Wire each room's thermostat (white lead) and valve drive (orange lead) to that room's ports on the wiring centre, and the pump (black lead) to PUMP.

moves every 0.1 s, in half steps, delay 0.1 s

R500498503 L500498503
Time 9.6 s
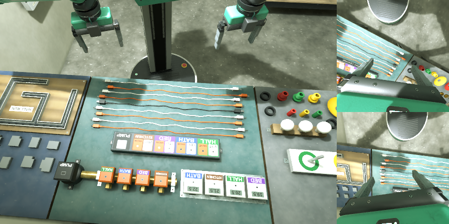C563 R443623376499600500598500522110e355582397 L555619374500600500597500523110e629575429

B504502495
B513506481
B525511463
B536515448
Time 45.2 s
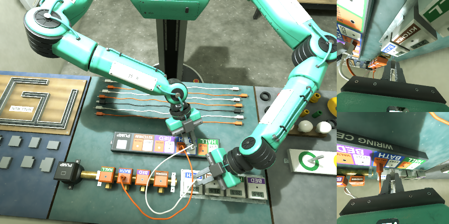C563 R520666299529573439590500543012e422586355 L522663270431568474535500406012e613611359

hold
L497498503
R499498504 L497500503
R499502507 L498506506500500503500
R499504507 L498510506
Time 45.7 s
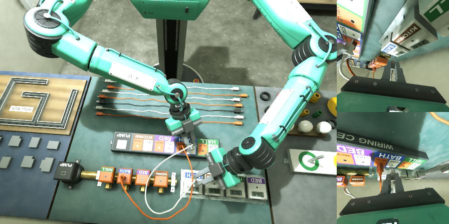C563 R520666299529573439590500543012e422586355 L522663270431568474535500406012e613611359

R499506504 L499512504
R499508502 L499512502
R497512503 L497514503
R497514503 L497516503
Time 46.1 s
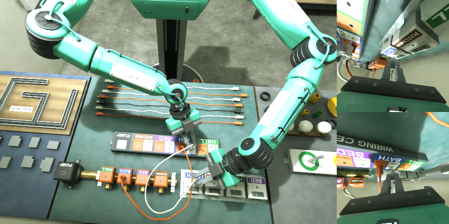C563 R520667299530573439590500544012e422588355 L522666270430567474535500406012e613613360

R497516503 L497516503
R497520503 L497522503
R497524503e510514498 L497524503
R497524503e510512498 L497526503
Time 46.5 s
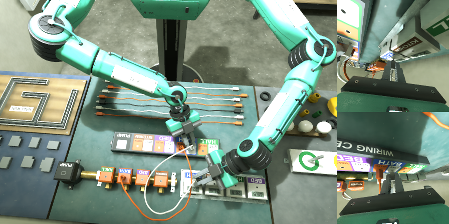C563 R520671299530573438590500544012e422591355 L522669270430567474535500406012e613615360

R497530503 L497532503
R497528503 L497530503
hold
R497524503 L496524502
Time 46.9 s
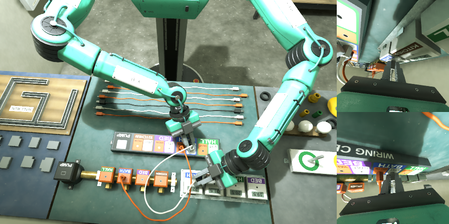C563 R520672299530571437590500543012e423593354 L522671270430565473536499407012e612617360

R497516503 L496518502
R497510503 L497510503
R497502503 L497502503
R497498503 L497498503
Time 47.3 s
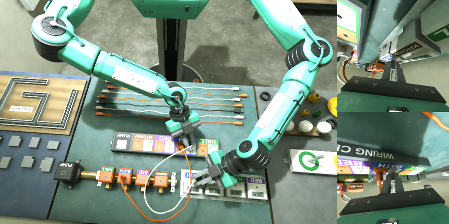C563 R520672299530572438590500543012e423592355 L522671270430566473535500406012e612617360

R497496503 L497496503
R497494503 L497494503
hold
hold
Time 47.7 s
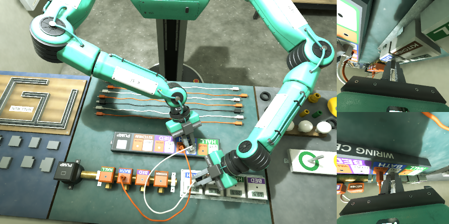C563 R520672299530573439590500544012e423591354 L522671270430567474535500406012e612616360

R497494503500500500510 L497494503500500500510
hold
hold
hold
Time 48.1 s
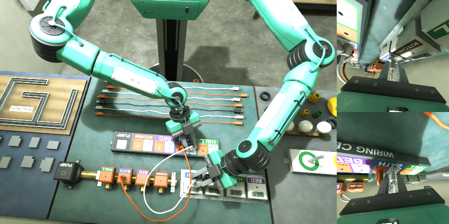C563 R520671299530574439590500544022e423591355 L522670270430567474535500406022e612616360

R496494507 L505496504
R491484516 L512488508
R484466528e483472504 L524472513e519482506
R477446541502500501500 L534458519500500497500
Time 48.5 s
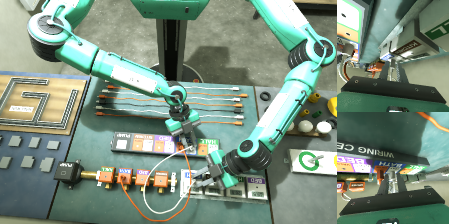C563 R519669301529574439590500544022e420588355 L524669271430567474535500406022e615614361

R469434545505496507500 L541450525501502490500
R459428541510492516500 L540448530503504479500
R458432533516488524500e489406519 L535450530504506471500
R459440526519486527500 L525456529505506467500
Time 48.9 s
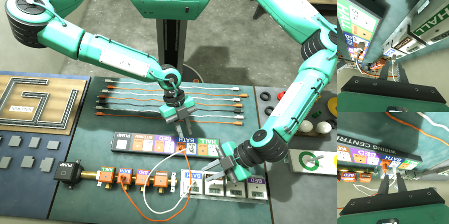C563 R513657309527577442589503546022e415577357 L532660275435572475534498406022e621607364

R460448521520484528497 L519460530506506466497
R456456520522484530500 L516460527506506466500
R450464520520486528500e498478509 L516462530505506464500e484442488
R444474525519486530500e491470513 L518464534505506464500e484442488
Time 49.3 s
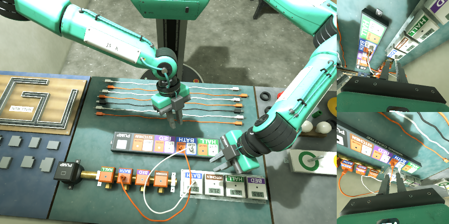C563 R505647313516589456581514557019e414562361 L537651281453586481529494405019e621594363

R438484526519484530500e492474512 L518468537505506464500
R437490527519484527500e489484509 L523474541506506466500
R435498526520486528500e489492506 L524484545506506466500
R434500524519486530500e493492505 L526492546506506466500
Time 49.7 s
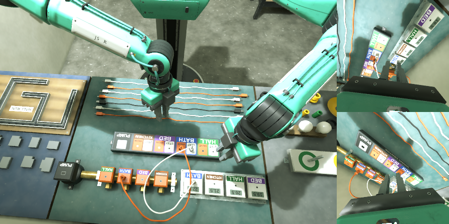C563 R493643318500596470571521568019e411556364 L541645288476596485523491403019e619583362

R434500524519486530500e493494505 L526496549505506464500
R435498526519486527500e496494505 L528500551505506464500
R434498527519486527500 L526504549506506466500
R434496527519486530500 L525508548506506466500
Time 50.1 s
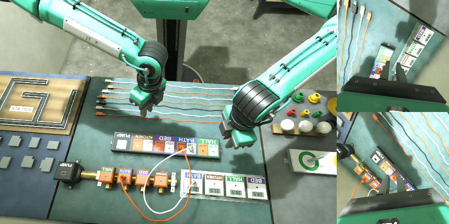C563 R479643323483597483558524578019e409554366 L547644298501599489517489402019e618576362

R435500526519486530500 L526514546507506464500
R435504523519486530500 L526518544505506464500
R436510524518484529500e507500498 L523522541505506464500
R439518524518484529500e512502495 L523526541506506466500
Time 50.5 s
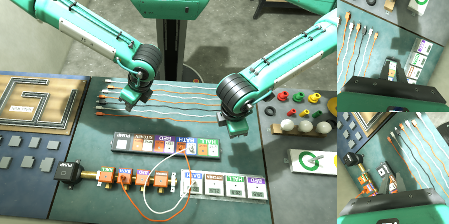C563 R465643328464593494544523587019e408553367 L553647307526596493510490401019e615573361

R443524522519486527500e516510490 L522526538506506466500
R446530519520486528500 L522526538506506466500
R449532519519486530500 L522526538505506464500
R449534519519486530500 L521524537505506464500e457500479
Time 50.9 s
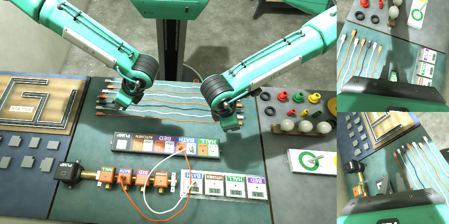C563 R452649333444583502528517595019e412555365 L558653316551586495502493400019e607573357

R450534518518484529500 L519526536506506466500
R450534518518484529500 L519526536506504466500
R452540519519486527500 L519534536505504467500
R450552518519486527500 L518544534505506467500
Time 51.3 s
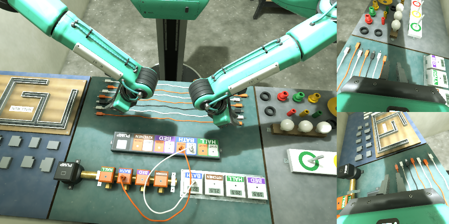C563 R442656336429570505516509598019e415559362 L562659322569572495497496400019e600574353

R456562514514488523500e527550478 L515552529504506474500
R468566512507494514500e519552482 L510554522502502483500
R482554508503498505500e495556488 L507544514
R489540506e482550493 L504532511
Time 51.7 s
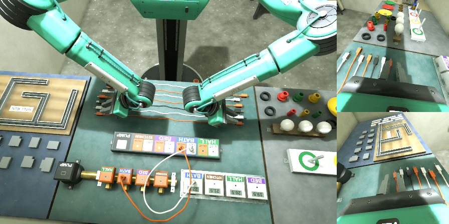C563 R434669339419558506508501600019e419568358 L565669328581558494493500400019e593581349

R495522503e488536495 L500516506
R497510503e494518498 L499508504
L500502503
hold
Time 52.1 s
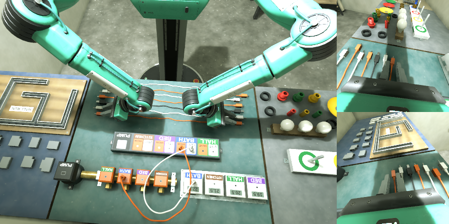C563 R432675340418557506507500600019e417576357 L566674329582557495494500400019e592585349

hold
hold
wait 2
R502500501 L502500501
hold
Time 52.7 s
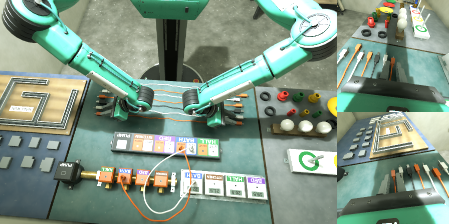C563 R432675340418557506507500600019e417576357 L566674329582557495494500400019e592585349

hold
hold
R492502503 L507502501
R482508503 L517508499500502500500
R473520503 L525516498
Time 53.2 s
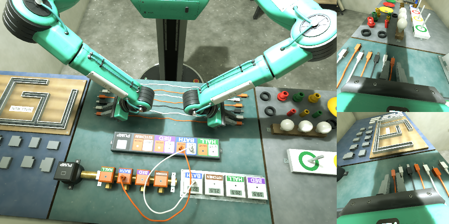C563 R432675340418557506507500600019e417576357 L567675329582557495494500400019e592585349

R472528502e475530502 L528524498
R476526503e468538504 L523524498
R486518504e476532503 L514518502
R492510503 L506510502
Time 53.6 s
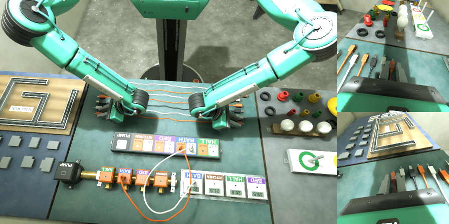C563 R427680340418557506507500600019e411581358 L572679328582557494493500400019e595587350

R497504503 L503504503
R499502502
hold
hold
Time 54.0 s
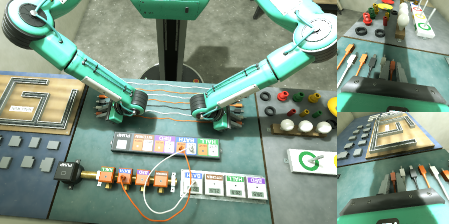C563 R426682340418557506507500600019e410583358 L573681328582557494493500400019e596588350

R499502502498502499481 L499498502500500500481
hold
hold
hold
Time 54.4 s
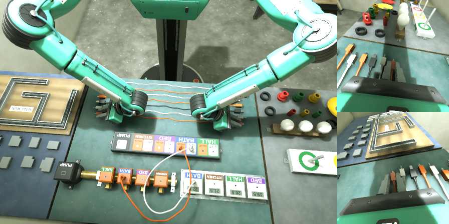C563 R426682340418557507508500600019e410583358 L573681328582557494493500400012e596588350

hold
hold
hold
R500492500 L497488500
R503478500 L496474502
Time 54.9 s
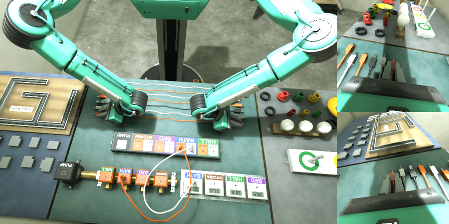C563 R426682340418557507508500600012e410583358 L573681328582557494493500400012e596588350

R507452501498502496500 L490454502497496503500e505468504
R513434501498506493500 L487436502496490507500e512460508
R514422493496514486500 L483424498494482513500e521454513
R513420488496520480500 L484422494493476518500
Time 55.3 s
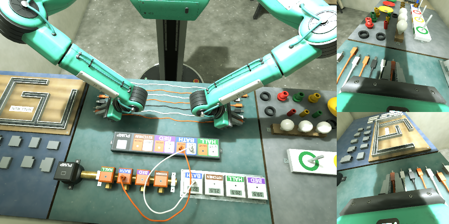C563 R427673340420560507510501600012e408577360 L571673328580560496496498400012e598582351

R511426481496522478500 L482430490493472520500
R510436477496520478500 L482438487492470522500
R508444473496520478500e473474519 L482442484492470522500
R508444467497520476500 L483442483492470522500
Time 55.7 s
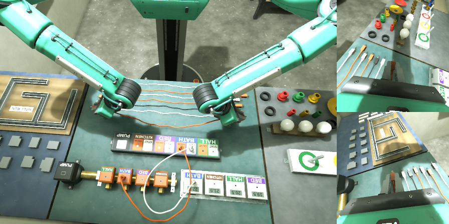C563 R430658335432571516525502597012e399568365 L567658325570571507516494401012e604575355

R507442464497520476500 L482440481493470523500
R506442463497520476500 L480440480493472523500
R507440461497518476500 L477436477492472525500e515480513
R509436460498516475500 L477432477492472525500e512476513
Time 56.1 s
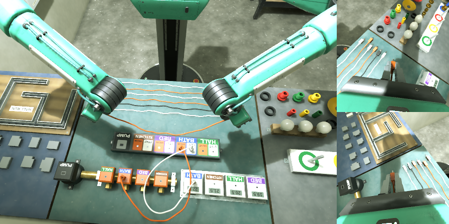C563 R431646328448582523539498592012e394564369 L564646321555582516538493408012e609571358

R508434457497516473500 L476430479492474525500
R509430453495514472500e493490508 L474428478490476526500
R509428453495512472500e499490504 L471426475489478528500
R511426448492510469500e500492503 L468424472488480529500
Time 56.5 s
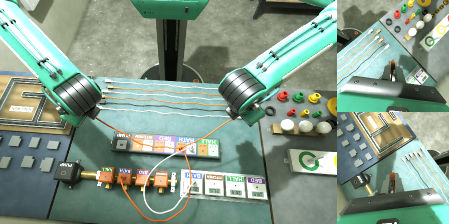C563 R434630316471592526549491587012e390560372 L558629315532593519558497419012e613565362

R513430442489506467500e503496500 L460432470484482528500
R516436439486504467500 L451442465481484528500
R520454435485502468500 L441462462479486527500
R522472429482502469500 L436480460476488527500
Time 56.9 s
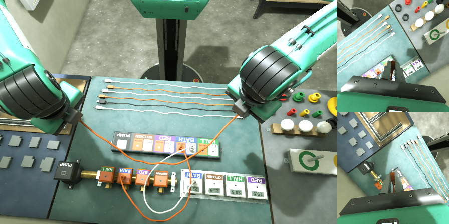C563 R436618305492597521550486585012e390559372 L550617309512598512567501426012e614562363

R523486427479502469500 L438494462475490526500
R525494432477502469500e508524488 L442504466473490525500e500512497
R524496439475500471500e502522491 L453520472471490525500e509514502
R523500443474500472500e498528493 L465536483471490525500e524528505
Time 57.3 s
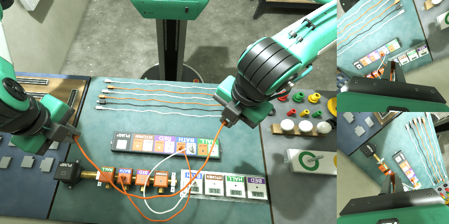C563 R441614289515599507548486587012e392564370 L537615300494600495573501432012e613564362

R520508446474502472500e492536493 L481550491471490525500e539540513
R519522450474502472500e485546495 L493558499472490523500
R512538465474504472500e468550506 L502562504470490522500
R504558480474504472500e453556517 L502566507470490522500
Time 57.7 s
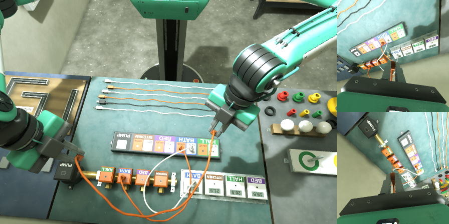C563 R445616277534593489546493588012e389570369 L532625297478594473578500437012e621570365

R500578494476504476500 L502578510474490520500
R499594502482504481500 L501588508481492515500
R499606502491502489500 L500598506489496509500
R500606500497500495500e498558496 L500600503e495546490
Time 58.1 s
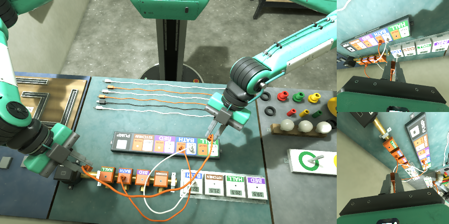C563 R445634275549583473549500587012e378586374 L532644298468583454582500443012e630584370

R502596501e507546492 L502590501e488538487
R502578504e508538494 L502574501e491534489
R500556506e510522495 L500554503e491530492
R499538504e509524492 L500538503e492520491
